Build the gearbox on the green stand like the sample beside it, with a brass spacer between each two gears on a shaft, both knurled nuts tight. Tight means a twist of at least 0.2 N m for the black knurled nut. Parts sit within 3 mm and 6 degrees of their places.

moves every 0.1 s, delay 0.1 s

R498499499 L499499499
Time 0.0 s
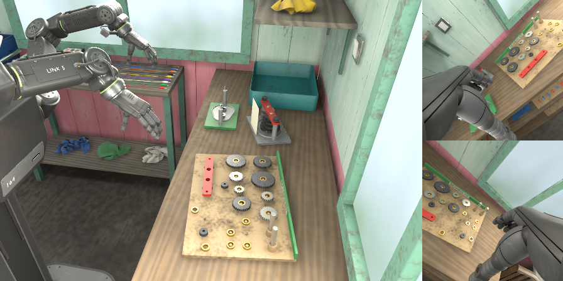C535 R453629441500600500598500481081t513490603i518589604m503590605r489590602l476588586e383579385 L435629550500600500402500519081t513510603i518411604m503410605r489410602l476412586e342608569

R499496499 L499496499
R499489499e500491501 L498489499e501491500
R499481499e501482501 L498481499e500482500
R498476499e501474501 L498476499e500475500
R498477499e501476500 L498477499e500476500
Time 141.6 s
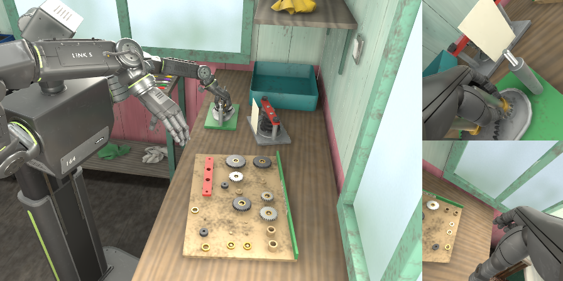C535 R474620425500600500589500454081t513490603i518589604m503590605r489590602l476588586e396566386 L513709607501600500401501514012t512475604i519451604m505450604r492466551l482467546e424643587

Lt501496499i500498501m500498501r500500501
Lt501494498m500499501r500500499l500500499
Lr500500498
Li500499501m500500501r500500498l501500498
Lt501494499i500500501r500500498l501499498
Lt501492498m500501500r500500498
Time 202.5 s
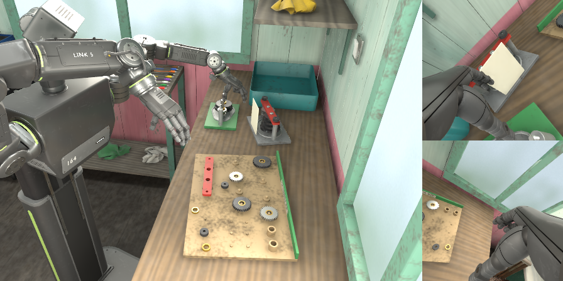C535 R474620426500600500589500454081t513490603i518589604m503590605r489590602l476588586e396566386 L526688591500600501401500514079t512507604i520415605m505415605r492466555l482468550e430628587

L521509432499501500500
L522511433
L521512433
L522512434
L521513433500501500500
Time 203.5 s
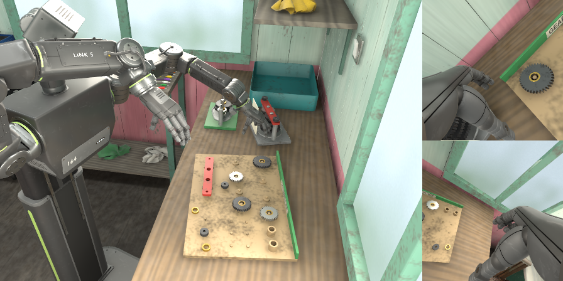C535 R474620426500600500589500454081t513490603i518589604m503590605r489590602l476588586e396566386 L544698537499600500401499516079t512507604i520414605m505415605r492467555l483468550e457633578

L516521448
L512520461
L508517472
L504510484
hold
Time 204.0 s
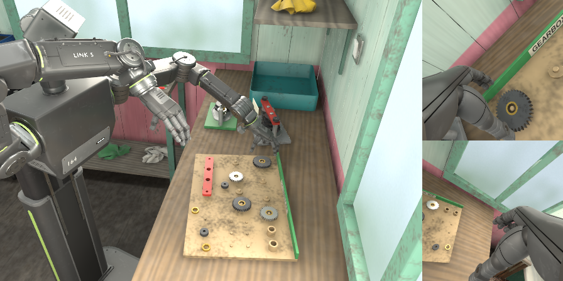C535 R474620426500600500589500454081t513490603i518589604m503590605r489590602l476588586e396566386 L551706520500600500401500517080t512507604i520414605m505415605r492467555l483468550e470639568

hold
hold
hold
L497506500
L496513501
L496519502
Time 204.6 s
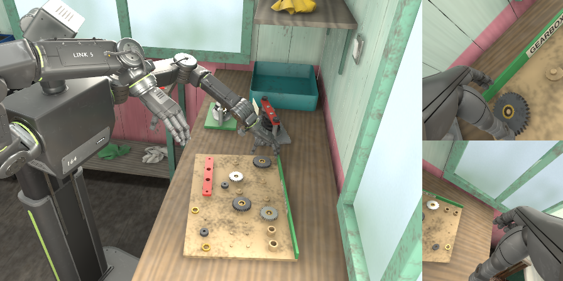C535 R474620426500600500589500454081t513490603i518589604m503590605r489590602l476588586e396566386 L551707519500600500401500517080t512507604i520414605m505415605r492467555l483468550e471640567

L496521502
L497520501e505502495
L497516500e505502495
L499509499
hold
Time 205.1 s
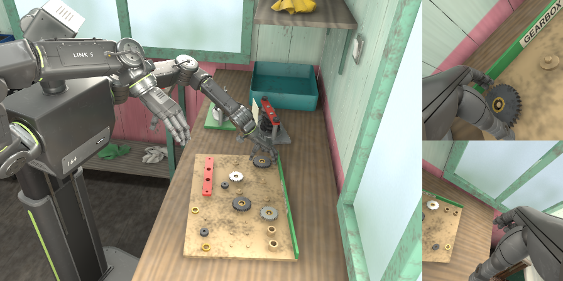C535 R474620426500600500589500454081t513490603i518589604m503590605r489590602l476588586e396567386 L550716519500600500401500517080t512507604i520414605m505415605r492467555l483468550e472641566

hold
hold
hold
Lt500494500i500506500m500505500
Lt500488500i500512500m500511500
L499500500t500488500i500512500m500512500
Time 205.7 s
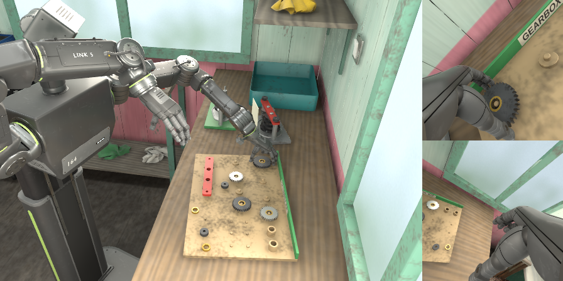C535 R474620426500600500589500454081t513490603i518589604m503590605r489590602l476588586e395567386 L550717519500600500401500517073t512503605i519419606m505418605r492467555l483468550e472642565

Lt500497500i501500500m500501500
Lt501481501i500506501m500506500r500499498l500499499
L498499500t502464497i499515501m500514498r500500497l500500498
Lt503457492i498521499m500519496
Lt503459492i498522499m500520496r500500498l501500498
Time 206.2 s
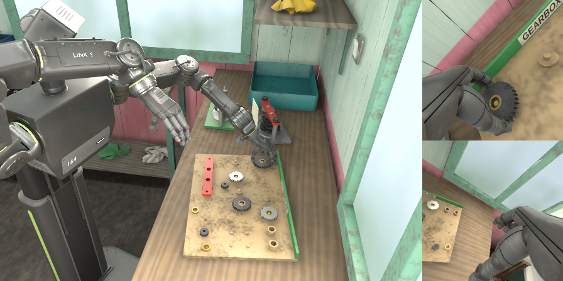C535 R474620426500600500589500454081t513490603i518589604m503590605r489590602l476588586e395567386 L550717519500600500401500517061t512496605i520422606m505422605r492466553l482467549e472642565

Lt504458490i498525498m500522496r500500498l501500498
Li498524498r500500498
Lr500500498l500500498
hold
Lr500500498l500500498
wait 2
Lr499499499l500499499
L499497499
L499494499
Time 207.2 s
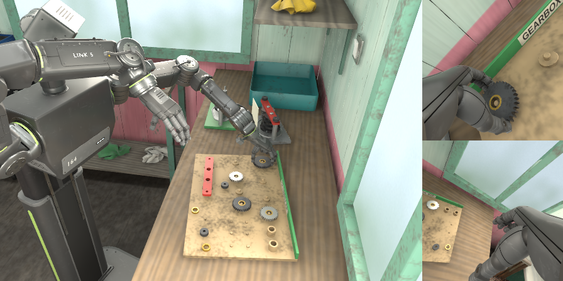C535 R474620426500600500589500454081t513490603i518589604m503590605r489590602l476588586e395567386 L550717519500600500401500517060t513496605i520423606m505423605r492466549l482467544e472642565

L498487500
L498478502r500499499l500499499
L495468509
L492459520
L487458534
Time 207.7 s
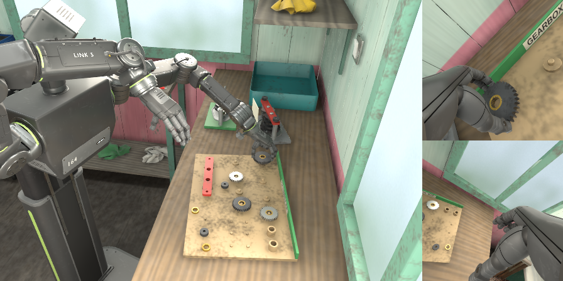C535 R474620426500600500589500454081t513490603i518589604m503590605r489590602l476588586e395567386 L550710521500600500401500517060t513496605i520423606m505423605r492465547l482465543e471640567

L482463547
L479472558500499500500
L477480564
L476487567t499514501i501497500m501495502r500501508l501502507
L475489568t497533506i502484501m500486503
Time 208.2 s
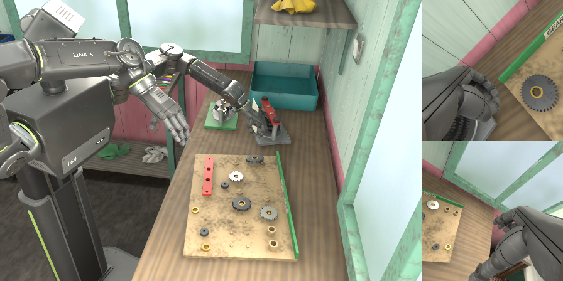C535 R474620426500600500589500454081t513490603i518589604m503590605r489590602l476588586e395567386 L544699539500600500401500517004t515460599i518444604m505442602r492465547l482465543e457633578

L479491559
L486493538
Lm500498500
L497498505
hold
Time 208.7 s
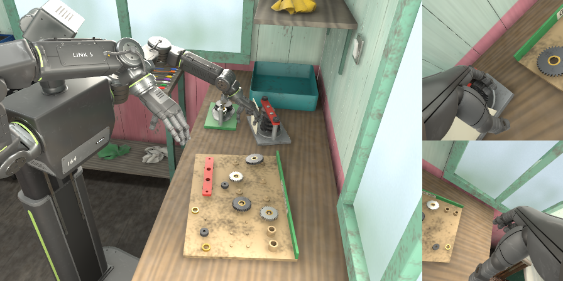C535 R474620426500600500589500454081t513490603i518589604m503590605r489590602l476588586e396567386 L537696559500600500401500516052t512493605i520428605m505429605r492466555l482467550e445629583

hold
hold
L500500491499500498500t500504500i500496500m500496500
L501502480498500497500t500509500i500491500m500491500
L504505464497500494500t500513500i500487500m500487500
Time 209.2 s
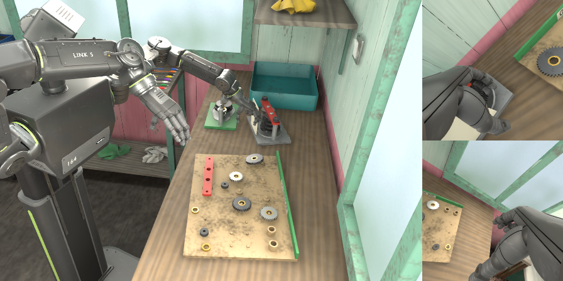C535 R474620426500600500589500454081t513490603i518589604m503590605r489590602l476588586e396567386 L537696558501600500401501516057t512495605i520426605m505426605r492466555l482467550e445629584

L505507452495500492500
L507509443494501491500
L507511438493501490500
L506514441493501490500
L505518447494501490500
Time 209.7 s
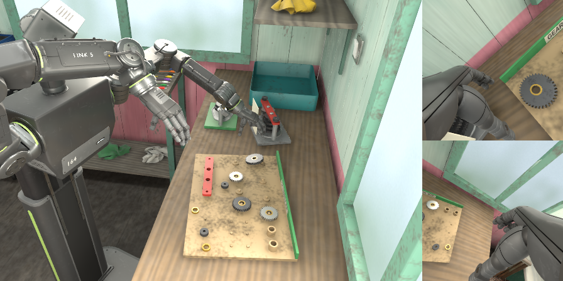C535 R474620426500600500589500454081t513490603i518589604m503590605r489590602l476588586e396567386 L540699541510599494402511516080t512507604i520414605m505415605r492466555l482467550e451631581

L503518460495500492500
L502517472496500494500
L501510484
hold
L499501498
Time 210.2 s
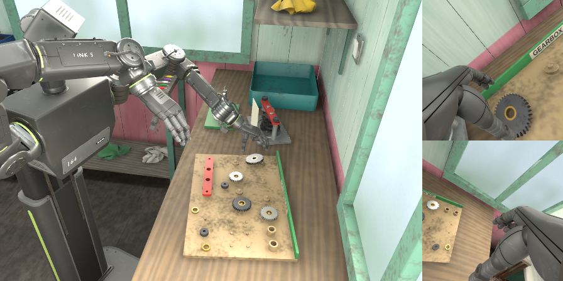C535 R474620426500600500589500454081t513490603i518589604m503590605r489590602l476588586e396567386 L542706524521597487404522516080t512507604i520414605m505415605r492466555l482467550e458635577

hold
hold
hold
L499505500
L499512500
L499519500
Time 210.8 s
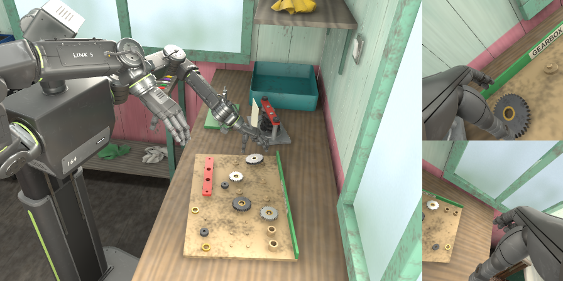C535 R474620426500600500589500454081t513490603i518589604m503590605r489590602l476588586e396567386 L542707524521597487404523515080t512507604i520414605m505415605r492466555l482467550e459635577

L499522500500500501500
L500520499
L500516499
L500509499
hold
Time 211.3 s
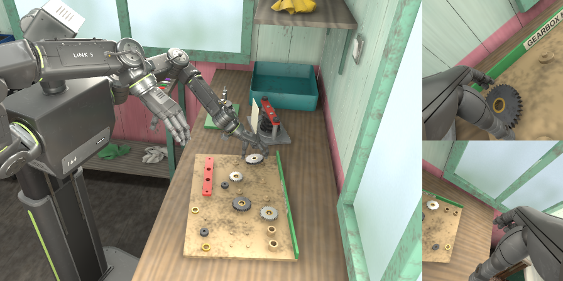C535 R474620426500600500589500454081t513490603i518589604m503590605r489590602l476588586e396567386 L543715524520597487404522515080t512507604i520414605m505415605r492466555l482467550e462638575

L499501499
hold
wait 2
Lt500494500i499505500m500506500
Lt500489500i499511500m500512500
Lt500489500i500511500m500512500
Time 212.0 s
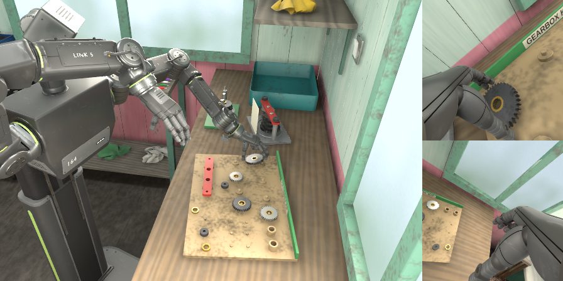C535 R474620426500600500589500454081t513490603i518589604m503590605r489590602l476588586e396567386 L543716524520597487404522516077t512505605i520416606m505416605r492466555l482467550e463638574

Lt500495500i500508500m500505500
Lt501492501i500502500m500503500
Lt502474499i499509500m500511499r500500498l500500498
Lt503458493i499517500m500519497
Lt503455490i499521499m500521496r500500498
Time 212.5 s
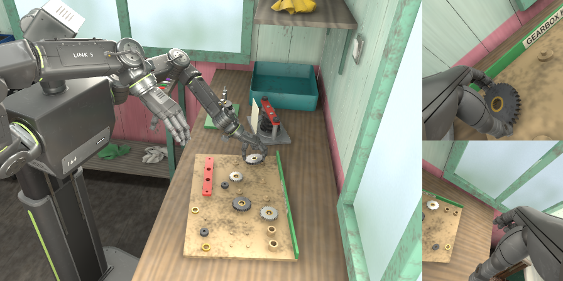C535 R474620426500600500589500454081t513490603i518589604m503590605r489590602l476588586e396567386 L543716524520597487404522515062t513499605i520424605m505424605r492466555l482467550e463638574

Lt503455489i498523498m500523495r500500498l501500498
Lr500500498
Lr500500498l501500498
Lr500500498l500500498
hold
Lr500500498l500500498
Lt503457490r500500498l500499498
hold
